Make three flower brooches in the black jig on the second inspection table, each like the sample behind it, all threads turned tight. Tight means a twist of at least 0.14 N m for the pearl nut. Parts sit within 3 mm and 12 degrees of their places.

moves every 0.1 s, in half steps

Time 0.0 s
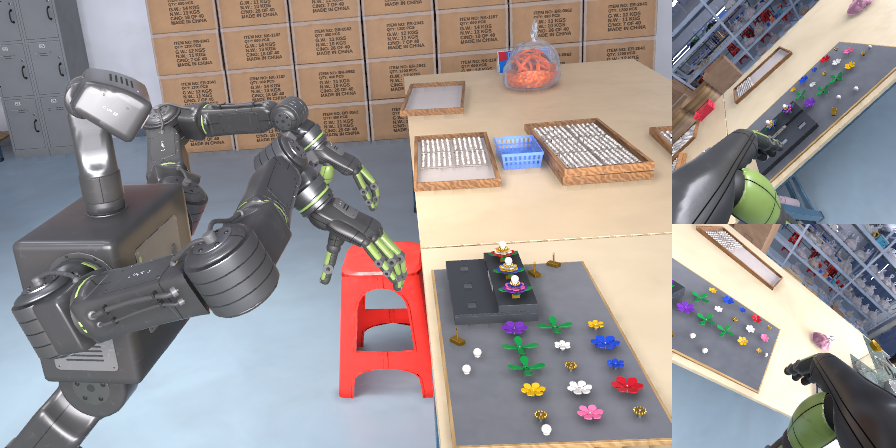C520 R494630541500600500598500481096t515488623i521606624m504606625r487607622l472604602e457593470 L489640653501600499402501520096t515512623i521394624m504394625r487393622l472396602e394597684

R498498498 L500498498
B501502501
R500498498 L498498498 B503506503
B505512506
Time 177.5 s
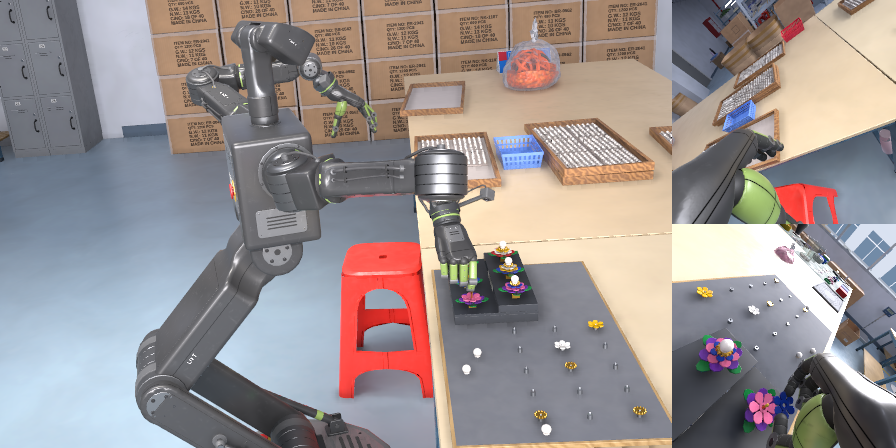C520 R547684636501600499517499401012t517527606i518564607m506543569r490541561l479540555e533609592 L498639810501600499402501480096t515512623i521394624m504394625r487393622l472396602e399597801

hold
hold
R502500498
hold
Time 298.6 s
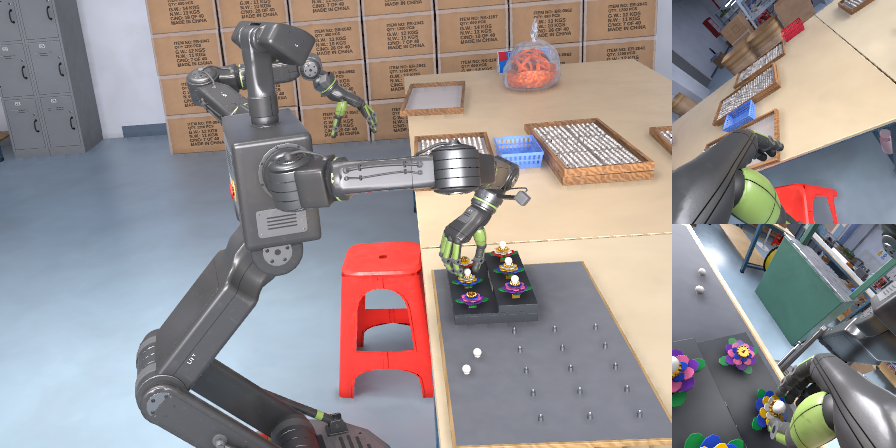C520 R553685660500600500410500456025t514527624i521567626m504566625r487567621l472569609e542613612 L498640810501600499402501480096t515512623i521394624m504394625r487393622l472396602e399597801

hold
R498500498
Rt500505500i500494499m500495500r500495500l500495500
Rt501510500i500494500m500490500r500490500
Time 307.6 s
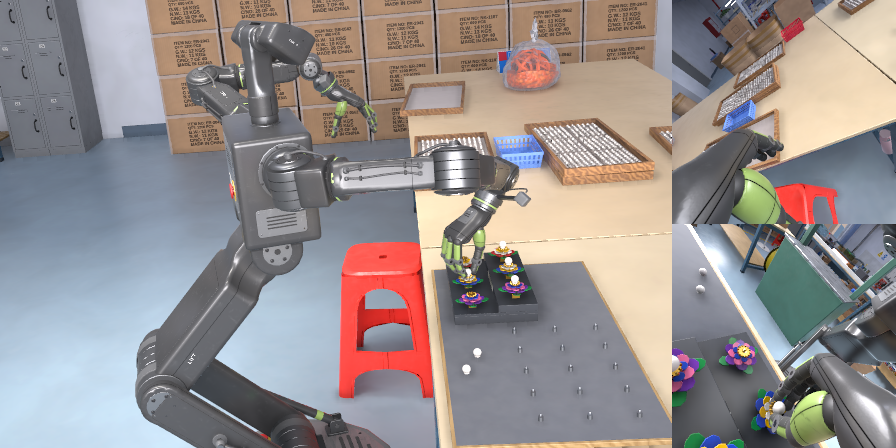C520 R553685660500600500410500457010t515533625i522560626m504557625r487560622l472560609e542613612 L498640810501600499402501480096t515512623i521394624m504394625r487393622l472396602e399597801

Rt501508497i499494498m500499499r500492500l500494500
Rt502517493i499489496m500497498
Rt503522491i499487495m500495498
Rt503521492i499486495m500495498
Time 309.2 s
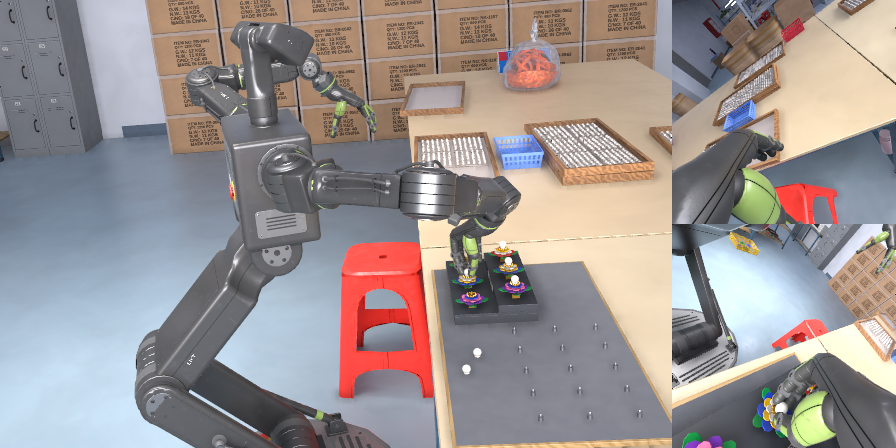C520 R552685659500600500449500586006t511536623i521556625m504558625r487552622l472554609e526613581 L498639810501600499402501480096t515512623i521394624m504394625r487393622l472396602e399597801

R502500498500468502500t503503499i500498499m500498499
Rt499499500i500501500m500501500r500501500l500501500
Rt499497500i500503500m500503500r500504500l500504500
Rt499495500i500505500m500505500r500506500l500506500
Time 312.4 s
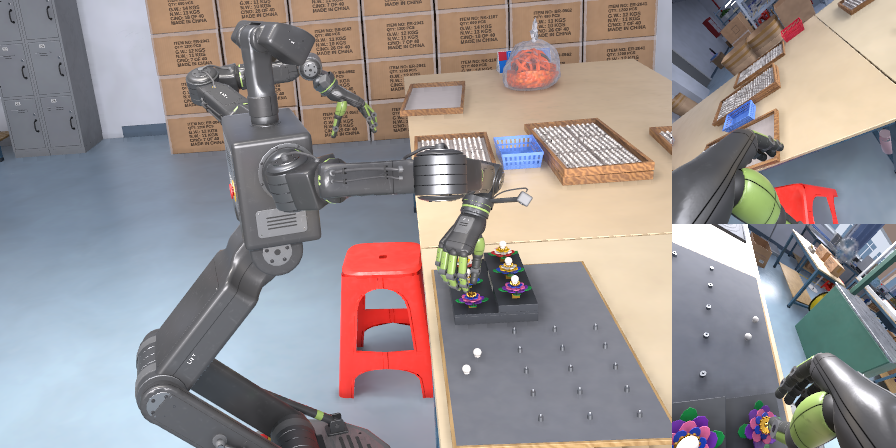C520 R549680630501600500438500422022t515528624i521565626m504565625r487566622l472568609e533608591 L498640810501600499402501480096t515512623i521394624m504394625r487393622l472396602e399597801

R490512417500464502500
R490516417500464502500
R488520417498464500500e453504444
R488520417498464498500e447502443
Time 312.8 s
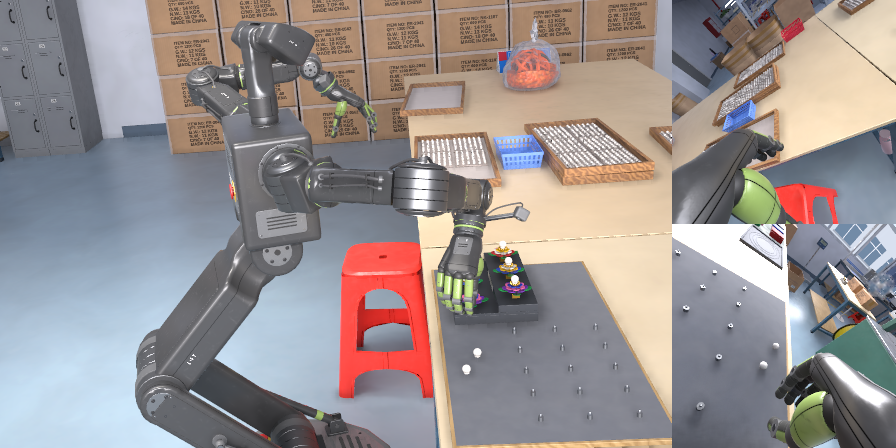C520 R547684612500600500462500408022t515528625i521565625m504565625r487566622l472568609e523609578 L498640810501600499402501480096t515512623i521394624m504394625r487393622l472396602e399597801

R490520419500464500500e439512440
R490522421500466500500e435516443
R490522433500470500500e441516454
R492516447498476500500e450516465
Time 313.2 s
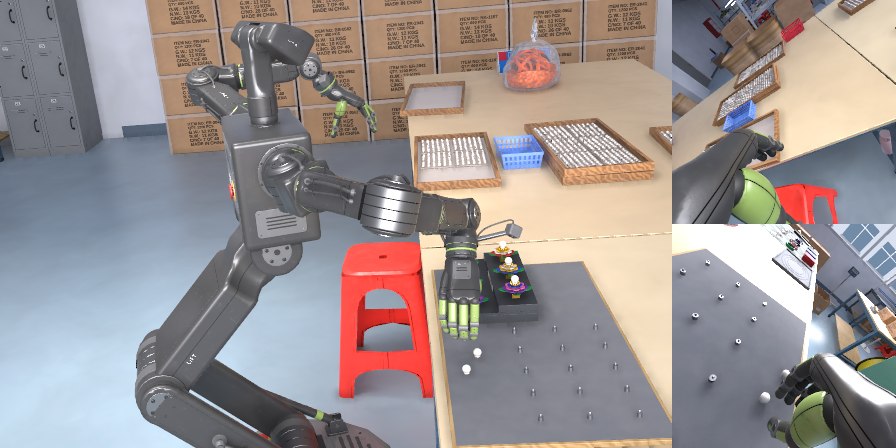C520 R545689596500600501486501401022t515528625i521565625m504565625r487566622l472568609e509612566 L498639810501600499402501480096t515512623i521394624m504394625r487393622l472396602e399597801

R496508470498488500500
hold
R502500500
R502500500500500500500
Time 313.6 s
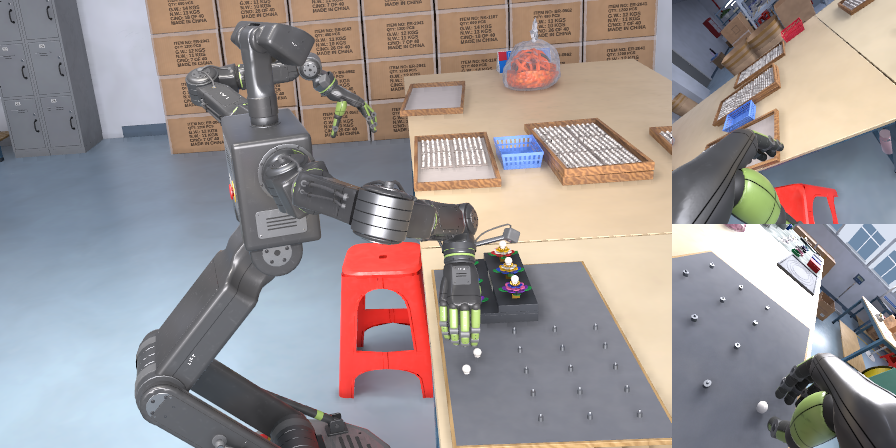C520 R544690594500600500489500401022t515528625i521565625m504565625r487566622l472568609e505614563 L498639810501600499402501480096t515512623i521394624m504394625r487393622l472396602e399597801

hold
R502500500
R508508499
R516516498
R518522497
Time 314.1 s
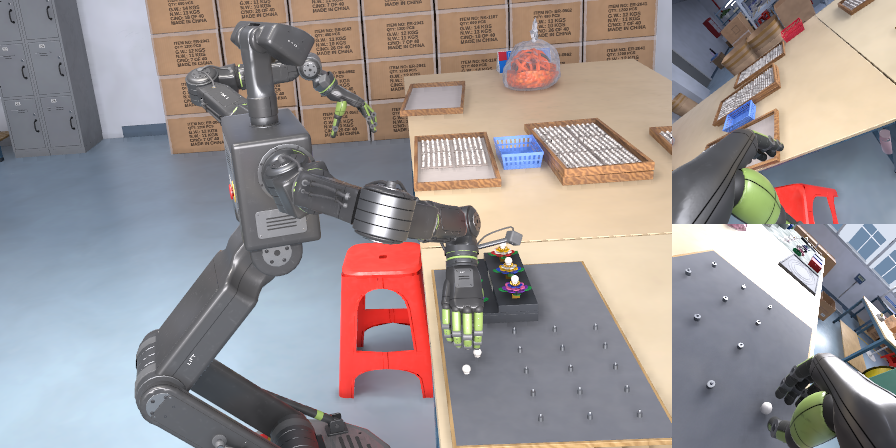C520 R546691593500600500489500401022t515528625i521565625m504565625r487566622l472568609e507614564 L498639810501600499402501480096t515512623i521394624m504394625r487393622l472396602e399597801

R512524498
R506524497e507514503
R502522500e504514501
R500512500e500508498
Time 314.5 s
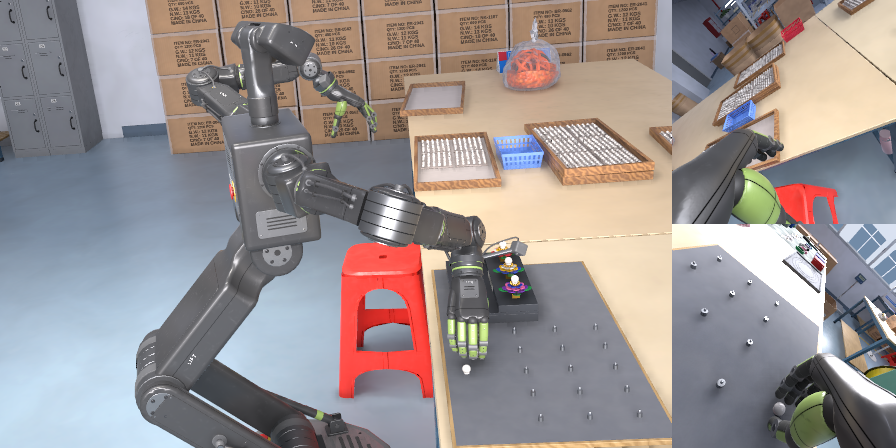C520 R548697593500600500489500401022t515528625i521565625m504565625r487566622l472568609e509616565 L498639810501600499402501480096t515512623i521394624m504394625r487393622l472396602e399597801

hold
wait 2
R500500498
R502498500t501505500i500495500m500495500r500495500l500495500
R502498500
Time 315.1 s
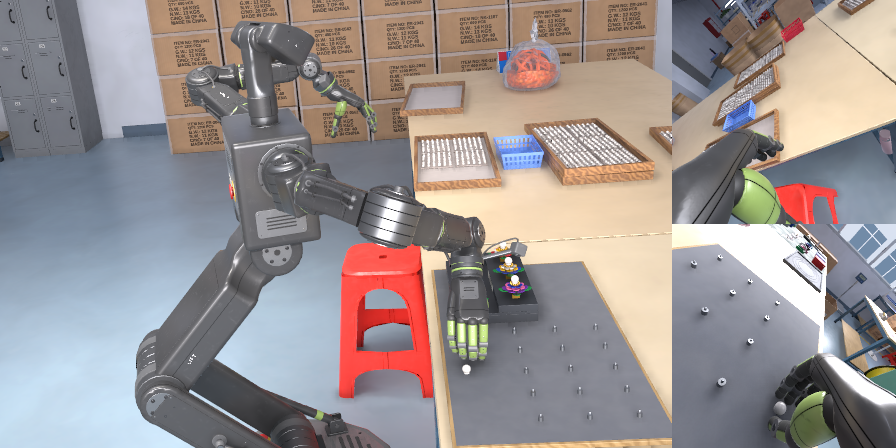C520 R548697593500600500489500401020t515529625i521564625m504564625r487565622l472567609e509616565 L498639810501600499402501480096t515512623i521394624m504394625r487393622l472396602e399597801

Rt500506500i500495500m500495500r500495500l500495500
Rt500502500i500499500m500499500r500496500l501496500
Rt500507498i500496499m500499499
Rt500505498i500497499r500495500l500495500
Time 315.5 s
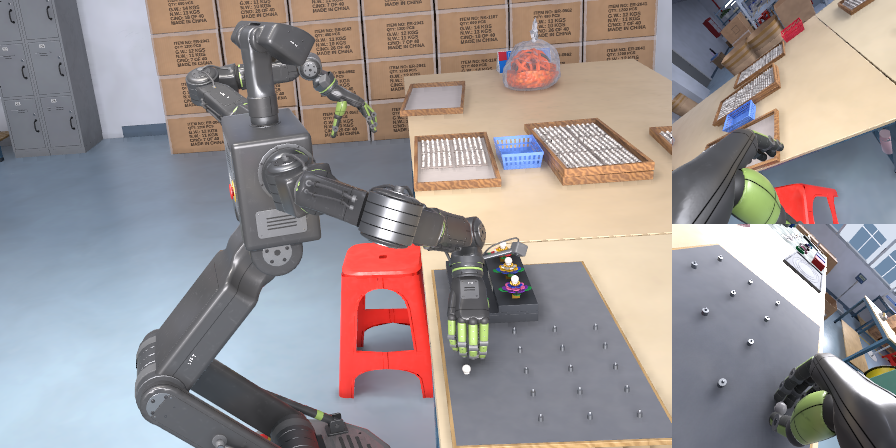C520 R548697593500600500489500401011t515534625i521560625m504560625r487559622l473561609e509616565 L498639810501600499402501480096t515512623i521394624m504394625r487393622l472396602e399597801

R500498500m500498500r500495500l500495500
Rm500498500
hold
Ri500497499m500498499
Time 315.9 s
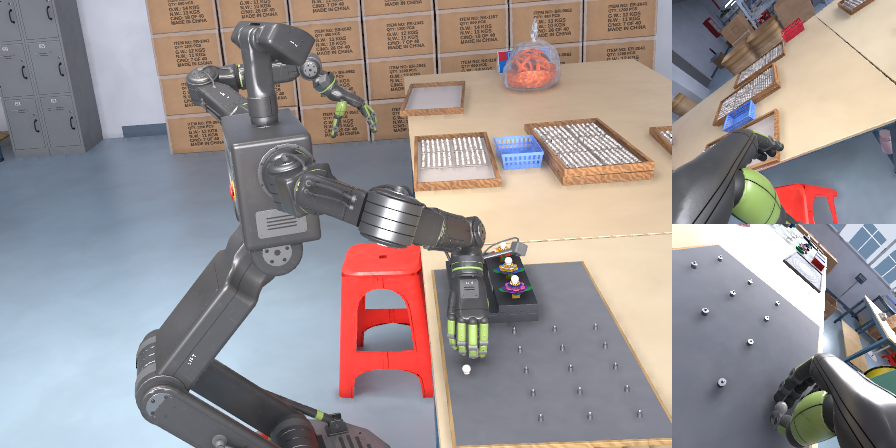C520 R548697593500600500489500401009t515535624i521559625m504560625r487554622l473556609e509616565 L498639810501600499402501480096t515512623i521394624m504394625r487393622l472396602e399597801

hold
Rt500504499
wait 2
R502500500
hold
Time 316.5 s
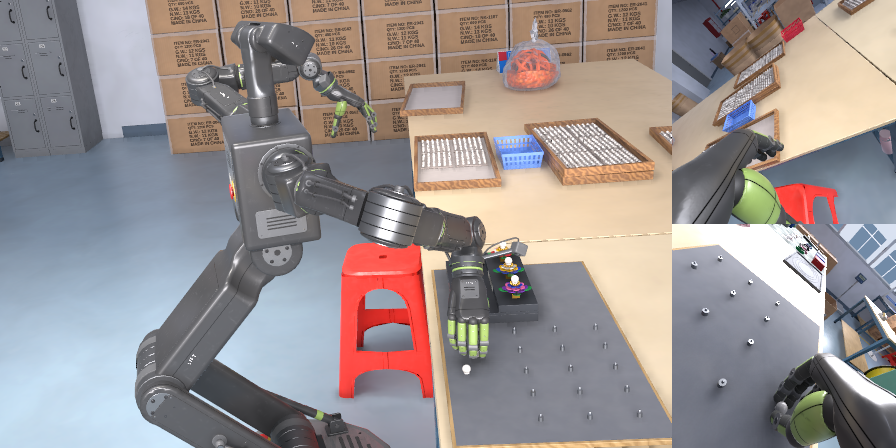C520 R548697593500600500489500401009t515535624i521559625m504560625r487554622l473556609e509616565 L498639810501600499402501480096t515512623i521394624m504394625r487393622l472396602e399597801

hold
hold
R500488500
R501476504500496498500
R500472524500486498500
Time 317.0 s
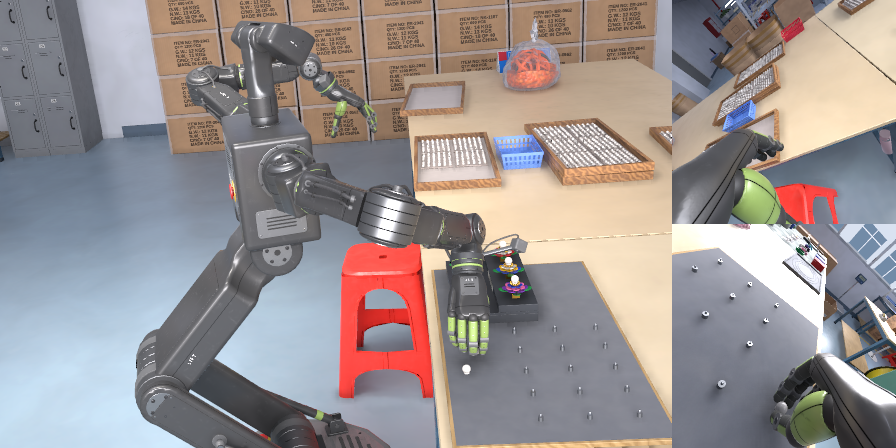C520 R548694594500600500490500401009t515535624i521559625m504560625r487554622l473556609e508616565 L498639810501600499402501480096t515512623i521394624m504394625r487393622l472396602e399597801

R500472542498474500500
R502470554500468502500
R503472558500466502500
R502474556500466500500
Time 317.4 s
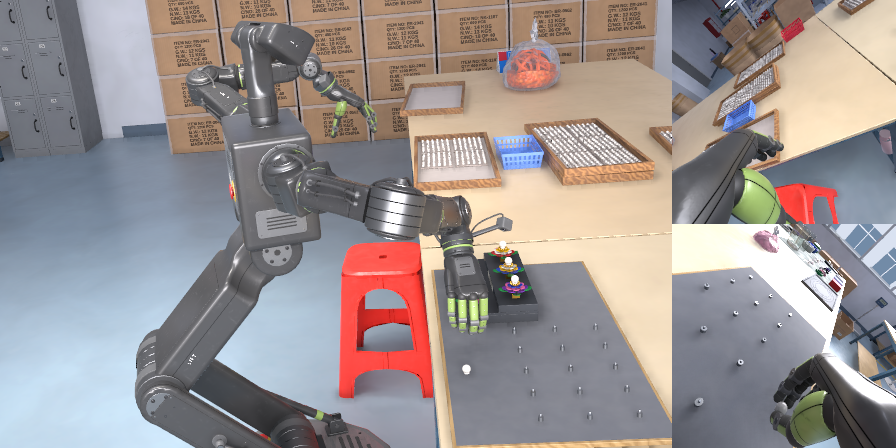C520 R548688604500600500512500401009t515535624i521559625m504560625r487554622l473556609e512614567 L498639810501600499402501480096t515512623i521394624m504394625r487393622l472396602e399597801

R502476556500466500500e525480519
R500478557500468500500
R500480557500466500500
R502482556502466500500
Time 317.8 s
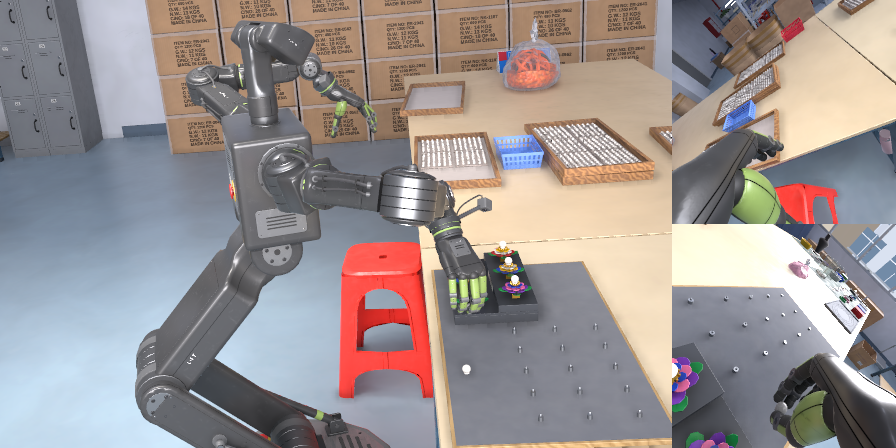C520 R548683617500600499537499407009t515535624i521559625m504560625r487554622l473556609e518610573 L498640810501600499402501480096t515512623i521394624m504394625r487393622l472396602e399597801

R502484556502466500500
R500486555500466500500
R502488554500468500500
R501490550500470502500
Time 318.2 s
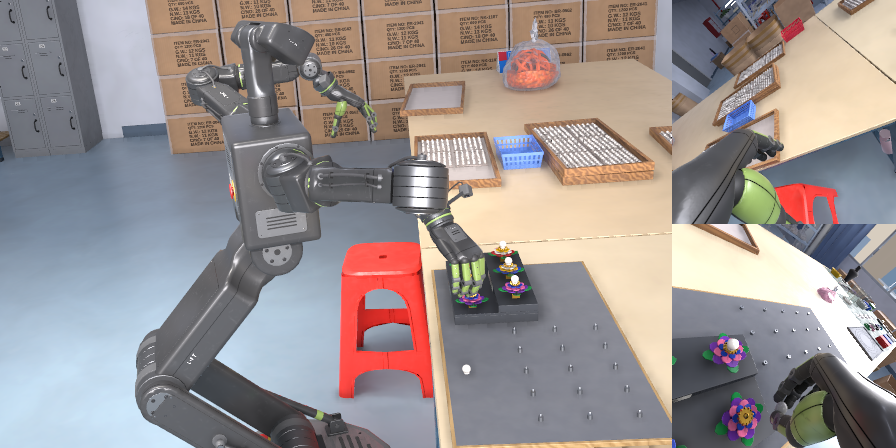C520 R548680629501600499560499420009t515535624i521559625m504560625r487554622l473556609e524608579 L498640810501600499402501480096t515512623i521394624m504394625r487393622l472396602e399597801

R500492542500474502500
R500496524502484500500
hold
Rm500497499
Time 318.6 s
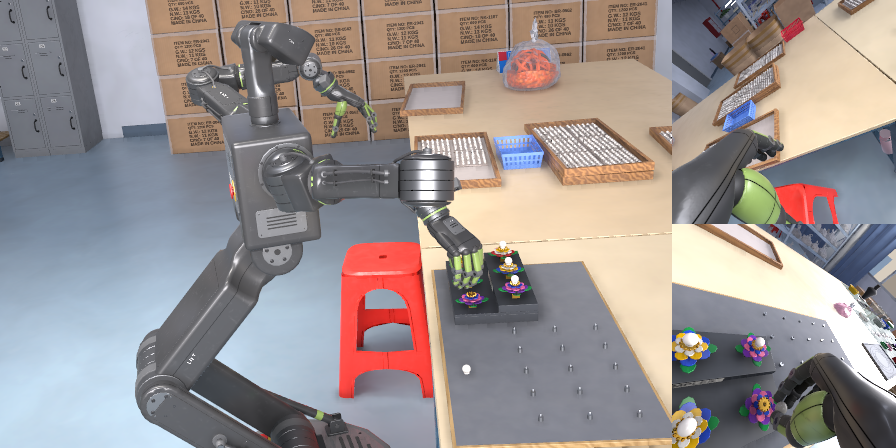C520 R548679636500600500569500428009t515535624i521559625m504560625r487554622l473556609e526607582 L498640810501600499402501480096t515512623i521394624m504394625r487393622l472396602e399597801

R502498498
R504500499
R510506502
R517512504e508498511
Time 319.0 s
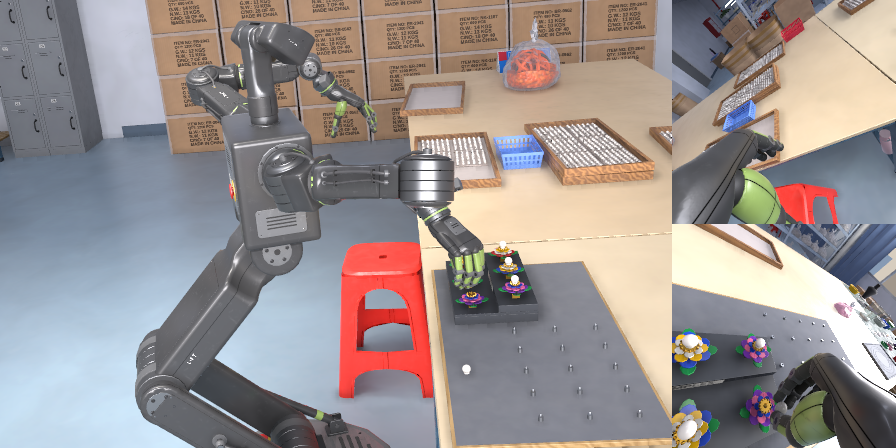C520 R549680636500600500569500428009t515535624i521558625m504559625r487554622l473556609e527607582 L498640810501600499402501480096t515512623i521394624m504394625r487393622l472396602e398597801

R517514504
R510512502
R504506501
R502502500
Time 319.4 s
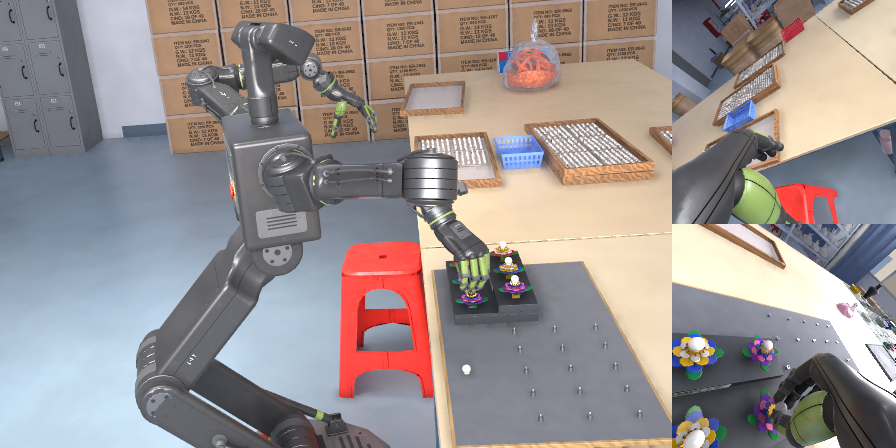C520 R552682637500600500569500428009t515535624i521558625m504559625r487554622l473556609e528608584 L498640810501600499402501480096t515512623i521394624m504394625r487393622l472396602e399597801

hold
hold
R500502498
R500504498
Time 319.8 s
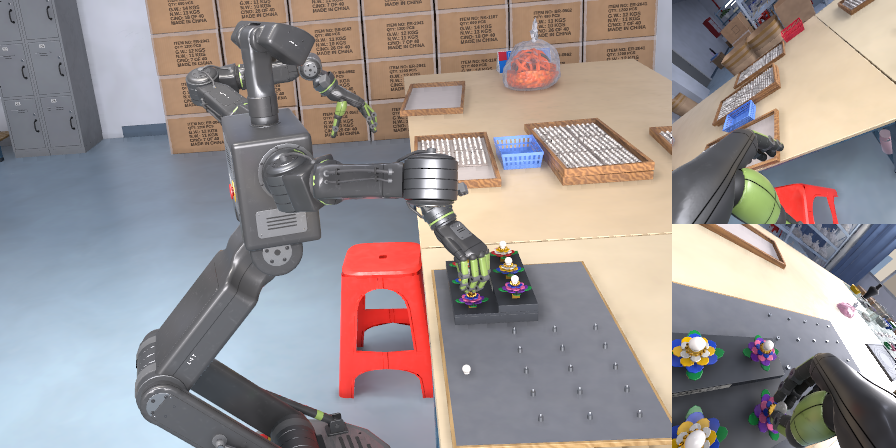C520 R552683637500600500569500428009t515535624i521558625m504559625r487554622l473556609e528608584 L498640810501600499402501480096t515512623i521394624m504394625r487393622l472396602e399597801

R500504498
R500504498
R500506498
R500508498
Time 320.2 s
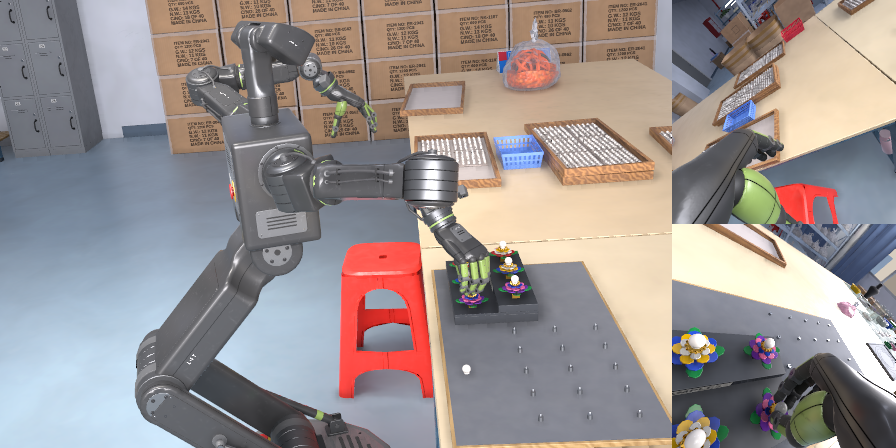C520 R552684637500600500569500428009t515535624i521558625m504559625r487554622l473556609e528608584 L498640810501600499402501480096t515512623i521394624m504394625r487393622l472396602e399597801

hold
R500502498
hold
hold
R500496498t501506499
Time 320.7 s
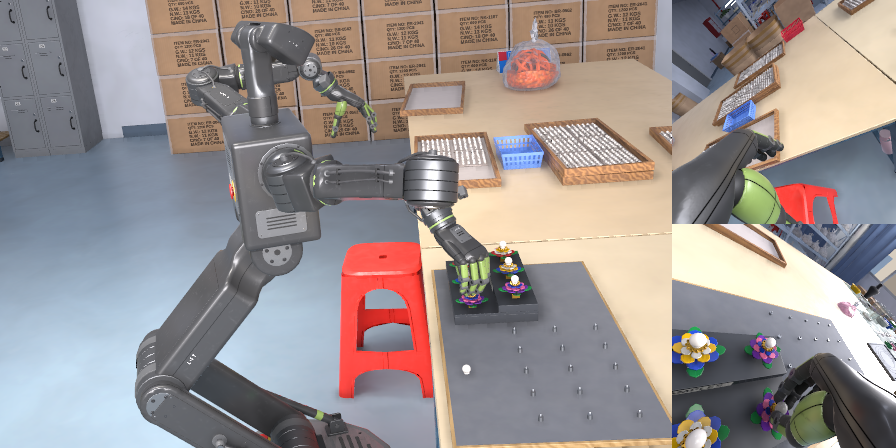C520 R552684637500600500569500428008t515535624i521558625m504559625r487554622l473556609e528609584 L498640810501600499402501480096t515512623i521394624m504394625r487393622l472396602e399597801

R500492498
Rt500504499
Rt499503499m500498499
hold
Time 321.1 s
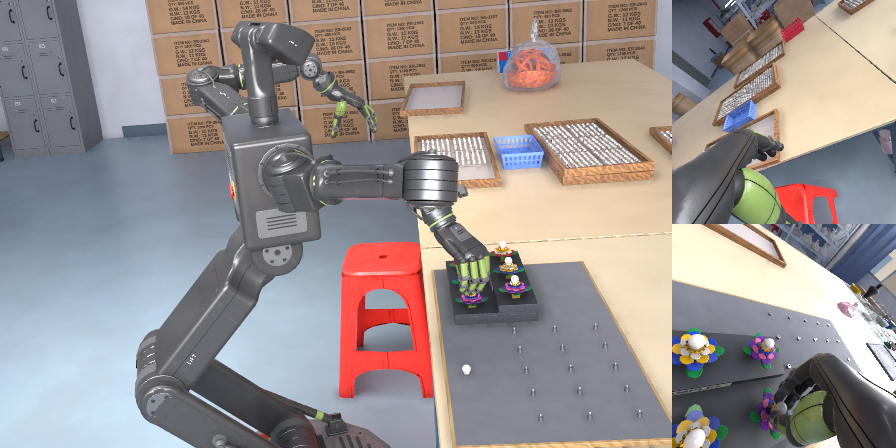C520 R552684637500600500569500428009t516535624i521558625m504559625r487554622l473556609e528608584 L498640810501600499402501480096t515512623i521394624m504394625r487393622l472396602e399597801

hold
hold
R502502500
R502504500
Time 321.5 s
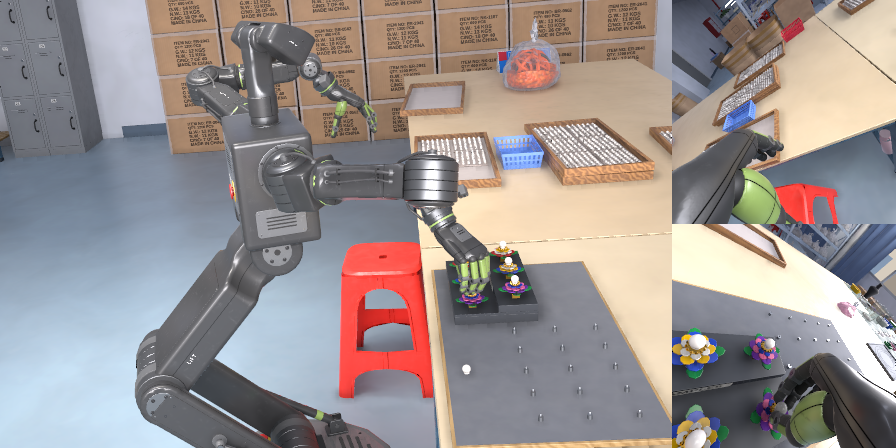C520 R552684637500600500569500428009t515535624i521558625m504559625r487554622l473556609e528608584 L498640810501600499402501480096t515512623i521394624m504394625r487393622l472396602e399597801

hold
hold
hold
R500500498500546500500
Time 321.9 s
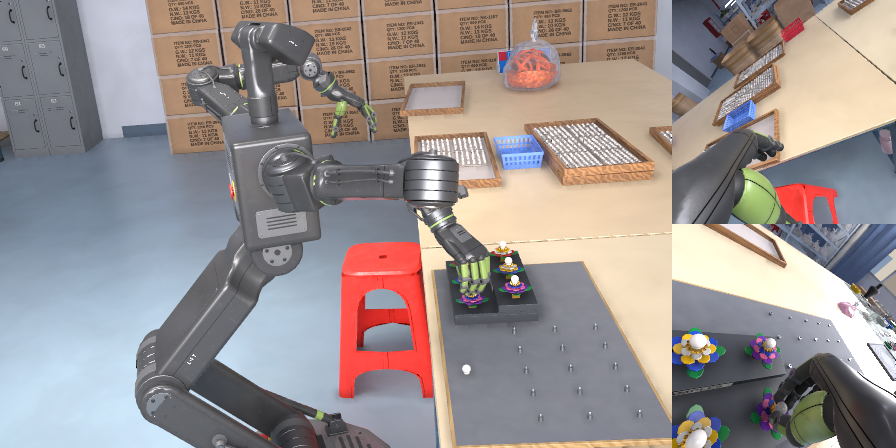C520 R552684637500600500566500425009t515535624i521558625m504559625r487554622l473556609e528609584 L498640810501600499402501480096t515512623i521394624m504394625r487393622l472396602e399597801

R502500498500592500500e536510551
R502502500498608500500e537496559
R502500498498610500500t501505499e525486547
R500500498500610500500t502506499e515484532
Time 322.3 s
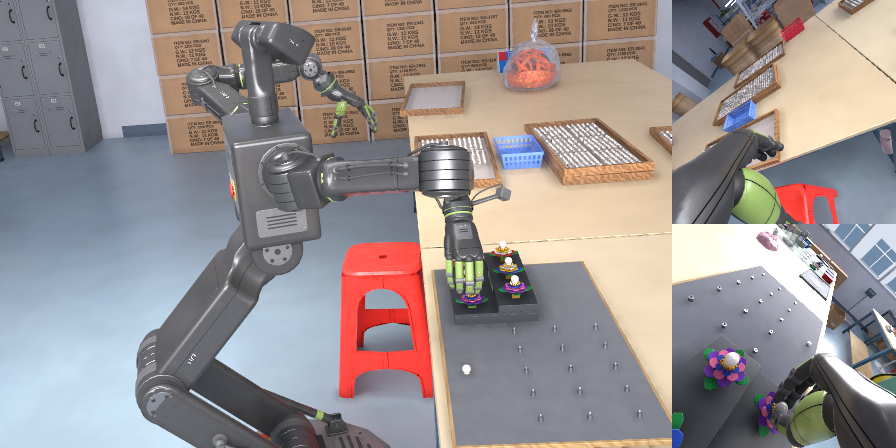C520 R552685637500600499490499400008t514535624i521558625m504559625r487554622l473556609e535608595 L498640810501600499402501480096t515512623i521394624m504394625r487393622l472396602e398597801

R499500496502610500500
R499500496500608500500m501497499
R497502494500610500500e496514488
R497500496502608500500
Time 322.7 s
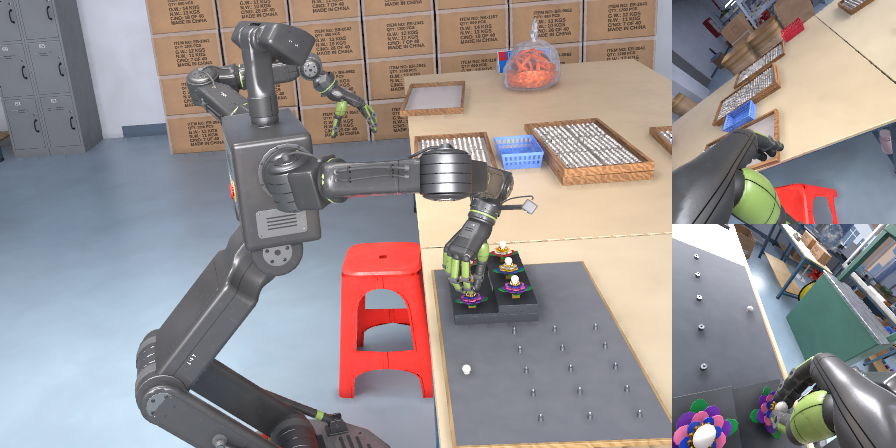C520 R552684636500600499420500440008t515536624i521558625m504560625r487554622l473556609e536610596 L498640810501600499402501480096t515512623i521394624m504394625r487393622l472396602e399597801

R500500498502610500500
R497502496500610500500
R497502496500610500500
R498502498502608498500
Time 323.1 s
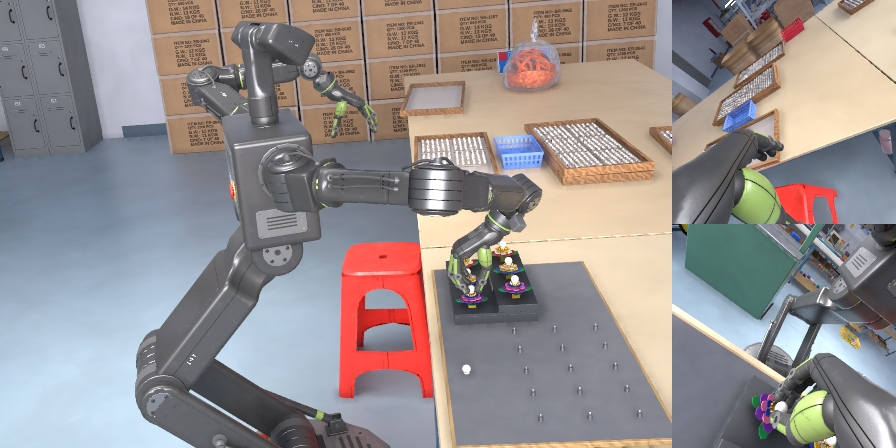C520 R552684636500600499402500520008t516536624i521558625m505559625r487554622l473556609e530613586 L498640810501600499402501480096t515512623i521394624m504394625r487393622l472396602e399597801

R498502498502608498500
R496500499500608500500
R496502501500608500500
R498502500500608498500
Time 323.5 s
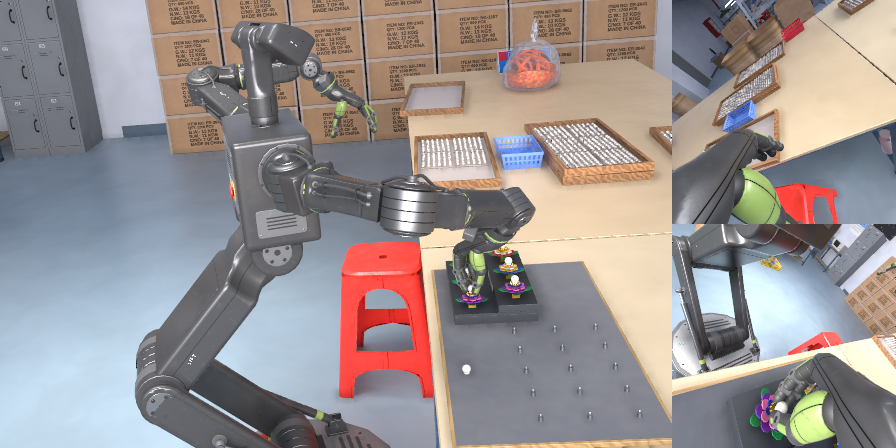C520 R551684636499600499448501586008t516535624i521558625m505559625r487554622l473556609e517615571 L498639810501600499402501480096t515512623i521394624m504394625r487393622l472396602e399597801

R498500500500608498500
R498500502502600498500
R498500502502588498500
R500500502502568500500t500503499i500499500m500498499
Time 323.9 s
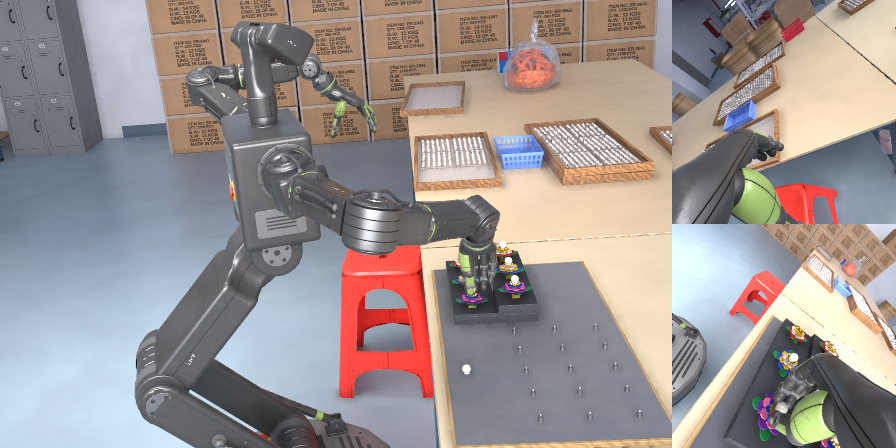C520 R551684636500600500517500599008t516535625i521558625m505559625r487554622l473556609e501617561 L498639810501600499402501480096t515512623i521394624m504394625r487393622l472396602e399597801

R500500502502534500500t500501500i499500500m500499500
R502502502500510500500t500498500i500502500m500502500r500502500l500502500
Rt500496500i500505500m500504500r500505500l500505500
Rt500492499i501508500m500508500r500511500l500509500
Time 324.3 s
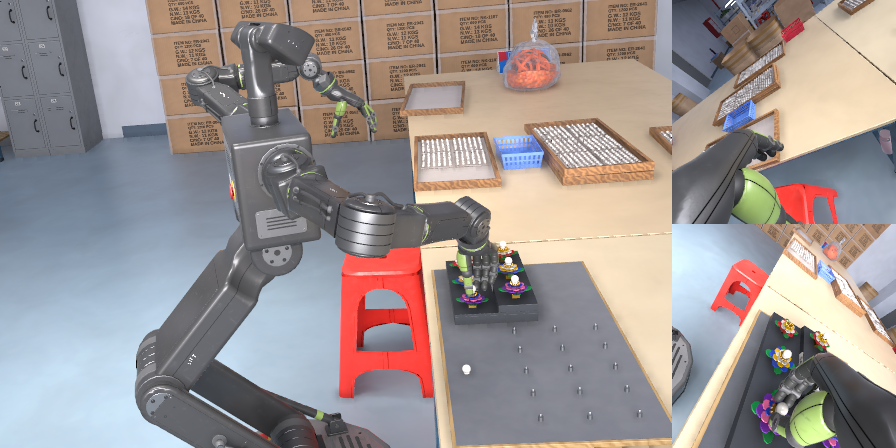C520 R551685637500600500526500596015t516532625i521561625m504562625r487557622l473559609e498617559 L498639810501600499402501480096t515512623i521394624m504394625r487393622l472396602e399597801

Ri500506500m500505500r500511500
Rt500496500l500508500
hold
R500500498500482500500
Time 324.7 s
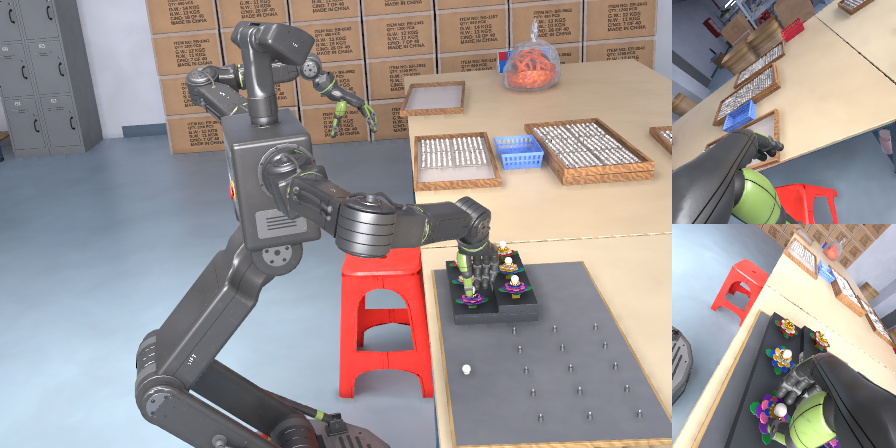C520 R551685636500600500525500597024t515526624i521566625m504566625r487567622l473568609e498617559 L498639810501600499402501480096t515512623i521394624m504394625r487393622l472396602e399597801

R500500498500448500500t500501500
R502498498500422500500i500501501
R502498500500404502500e571490542
R502500500500394502500
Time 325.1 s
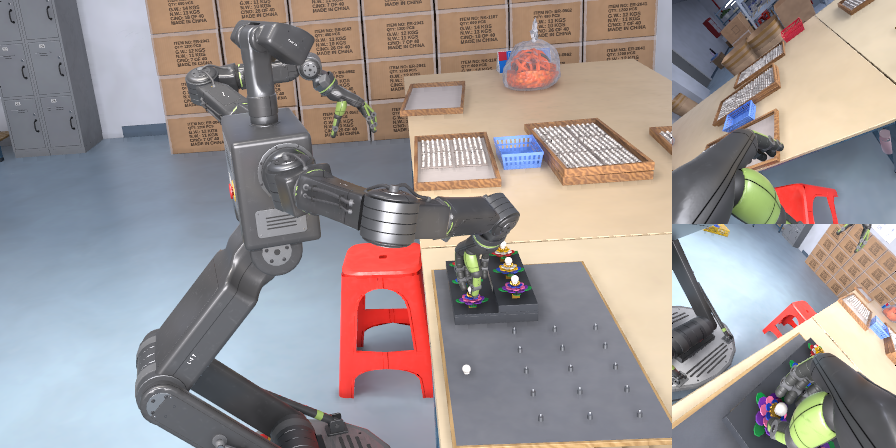C520 R551684636500600500463500593024t515527624i521567626m504566625r487567622l473569609e508616565 L498639810501600500402501480096t515512623i521394624m504394625r487393622l472396602e399597801

R504500499500392500500
R502500500500390500500e577494569
R502498498498390500500
R502498498498390500500
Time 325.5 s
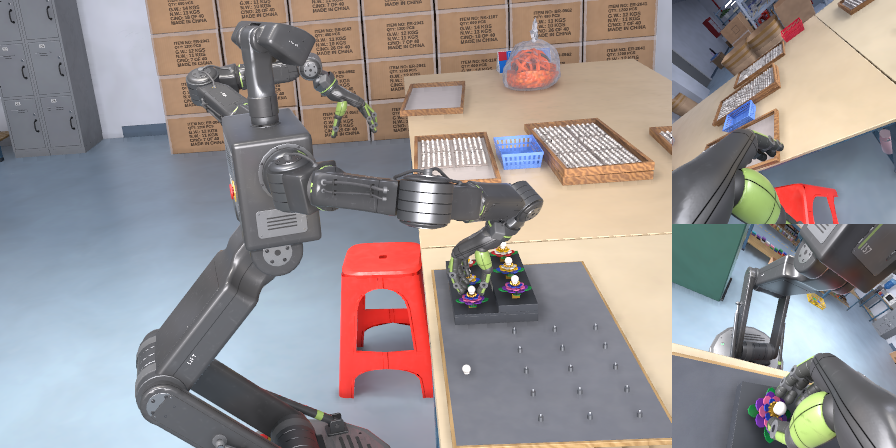C520 R552685636500600500407500536024t515527624i521567626m504566625r487567622l473569609e525615579 L498640810501600499402501480096t515512623i521394624m504394625r487393622l472396602e399597801

R502498500498388500500
R502500500498390500500e541490561
R502500498498390500500
R502498498500390500500
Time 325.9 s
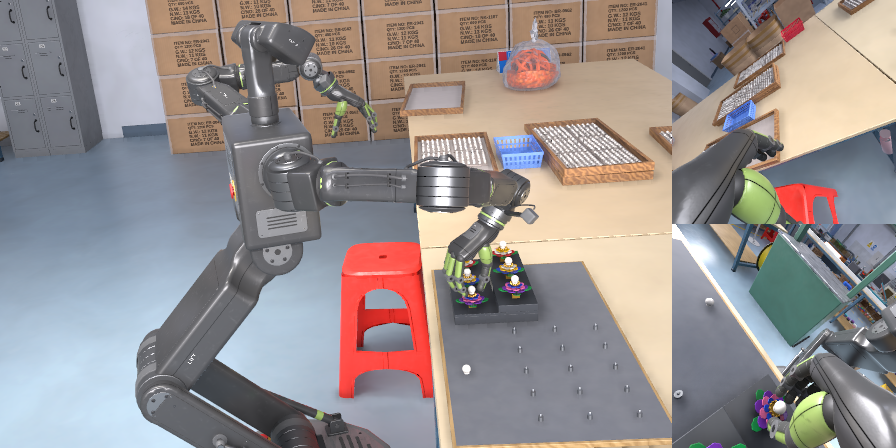C520 R552685636499600500411500455024t515527624i521567626m504566625r487567622l473569609e534614592 L498640810501600499402501480096t515512623i521394624m504394625r487393622l472396602e399597801

R502498500500388500500e517480536
R502498500500390498500
R500498500500390498500e503494510
R500498500500390500500
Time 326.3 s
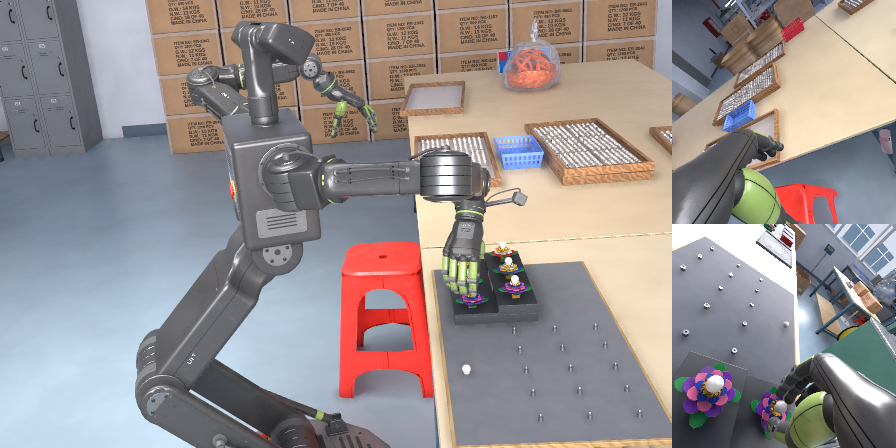C520 R552684637500600500474500403024t515527624i521567626m504566625r487567622l473569609e536611596 L498640810501600499402501480096t515512623i521394624m504394625r487393622l472396602e399597801

R500500500500392500500
R498500500500392500500
R498498500500392500500e474480461
R498498498500398500500
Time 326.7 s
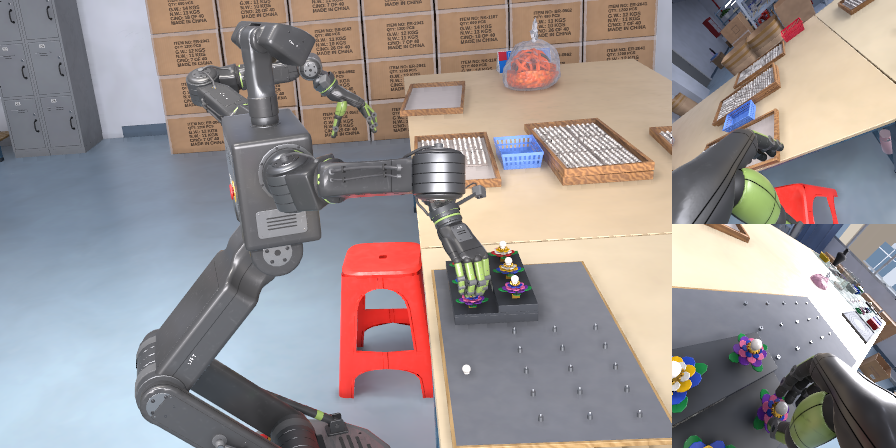C520 R552685637500600500554500416024t515527624i521567626m504566625r487567622l473569609e532608590 L498640810501600499402501480096t515512623i521394624m504394625r487393622l472396602e399597801

R498498498500434500500
R500498500500476500500
R502500500500496500500
hold
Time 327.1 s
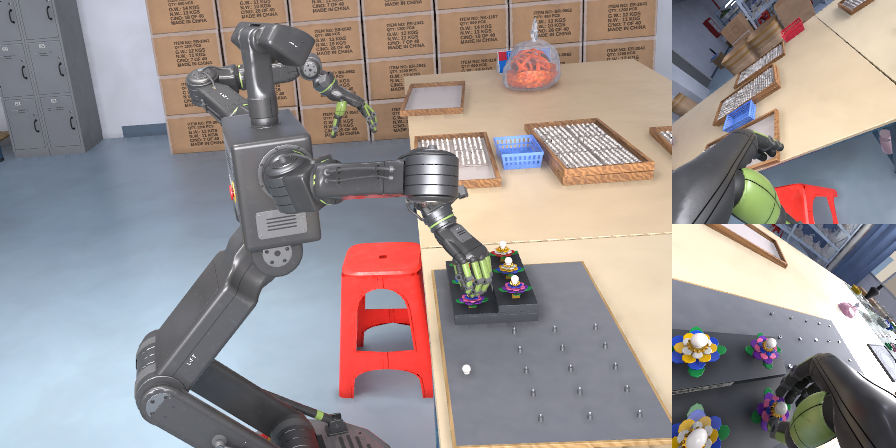C520 R552684637500600500570500428024t515527624i521567626m504566625r487567622l473569609e529607585 L498640810501600499402501480096t515512623i521394624m504394625r487393622l472396602e399597801

hold
R499500496
R499502494t500505500i500494499m500496500r500495500l500495500
hold
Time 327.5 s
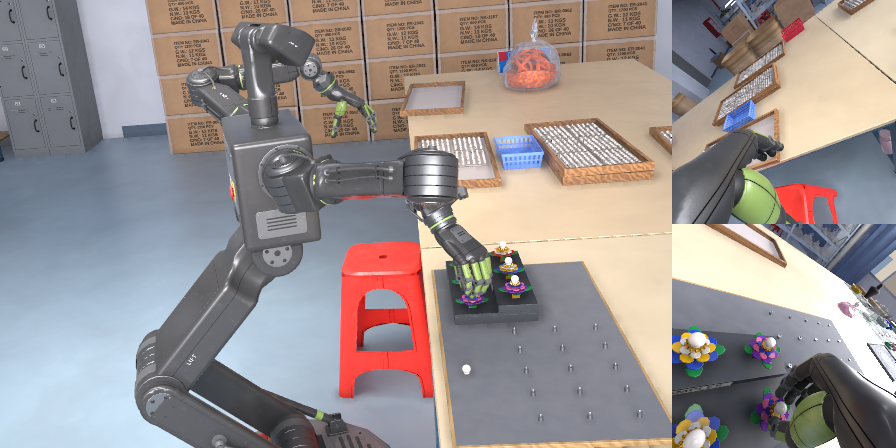C520 R552685636500600500569500428019t515530624i521564625m504564625r487565622l472566609e528607585 L498640810501600499402501480096t515512623i521394624m504394625r487393622l472396602e399597801

Ri500494500m500496500r500495500l500495500
R500498498t500504500i500496500m500496500r500495500l500495500
Rt499502500i500499500m500498500
Rt500504499i500498499l500498500
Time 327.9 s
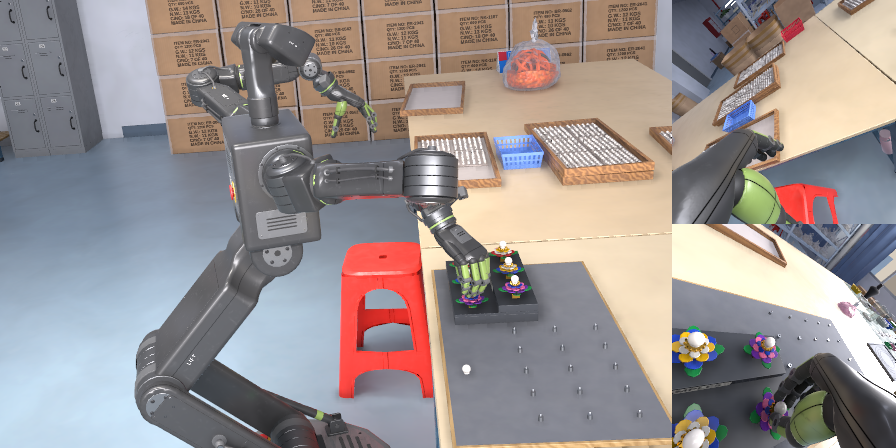C520 R552685636500600500569500428012t515533624i521560625m504560625r487559622l472560609e528607585 L498640810501600499402501480096t515512623i521394624m504394625r487393622l472396602e399597801

R502500498500504500500t500505499r500496500l500497500
R502500498500538500500t500504499l500497500
R502500498500578500500m500499500
R502500498500596500500i500498500l500498500e531510548
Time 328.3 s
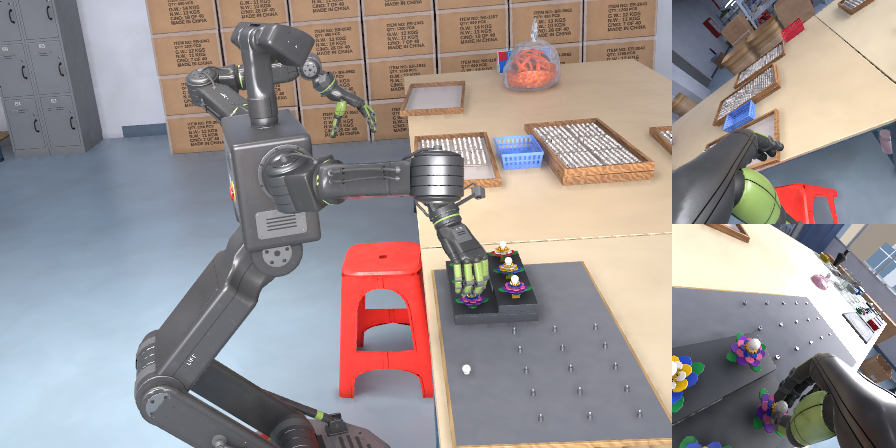C520 R552685636500600500537500407010t514535624i521560625m504560625r487556622l472557609e532608589 L498640810501600499402501480096t515512623i521394624m504394625r487393622l472396602e399597801

R502500498500598500500r500499500e525496543
R502500498500598500500t502504499i499497499e517490534
R499498496500600500500t502505499i499496499m500498499r500499500
R499498496500602500500
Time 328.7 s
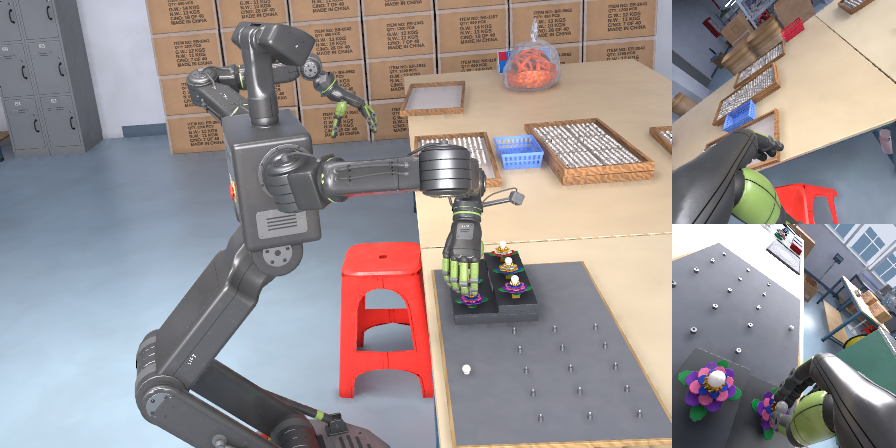C520 R552685636500600500463500407009t514535624i521559625m504560625r487555622l472556609e536608596 L498640810501600499402501480096t515512623i521394624m504394625r487393622l472396602e399597801

R499500496500598500500t502506498
R499500496500598500500m500498499
R499500496500600500500i500496499e488510475
R497500496500598500500
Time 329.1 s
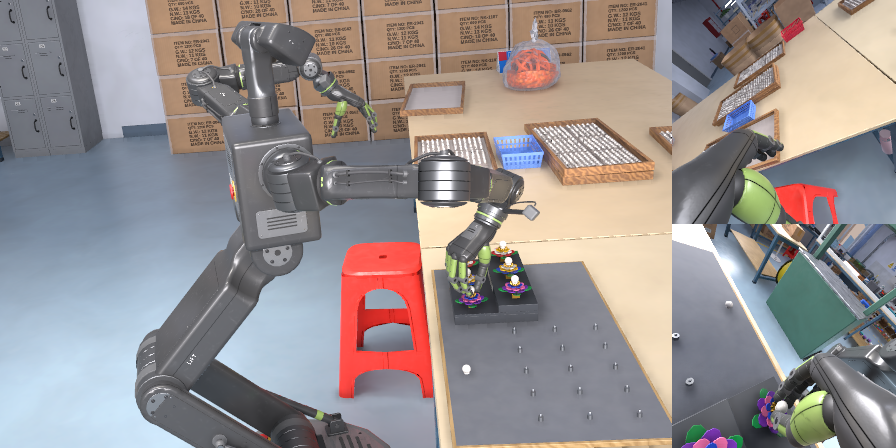C520 R552685636500600500409500459009t515536624i521559625m504560625r487554622l472556609e535612593 L498640810501600499402501480096t515512623i521394624m504394625r487393622l472396602e399597801

R497500496500598498500
R497500496500598498500
R497500496502598500500
R498500498502598500500
